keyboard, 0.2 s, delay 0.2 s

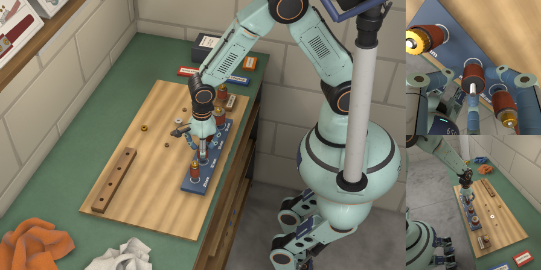R -1 1183 1171, 1 100 0, -2 0 100, 43, tips 0 -30 146, 25 15 146, -26 15 146. Base. Camera 1268, 0 69 72, 100 0 0

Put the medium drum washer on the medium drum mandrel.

> r6 z4
